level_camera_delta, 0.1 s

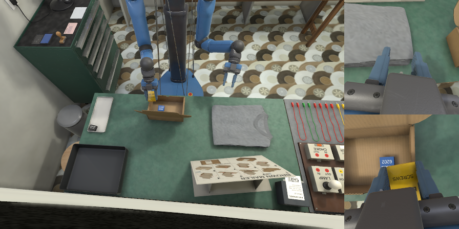R -184 961 596, 0 90 -44, -100 -1 -2, 49. L 287 905 638, -24 52 -82, -96 0 28, 40. Base. Camera 1088, -5 90 44, 100 6 0

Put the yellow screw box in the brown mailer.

R549498493500505500490 L500500500 B500500500
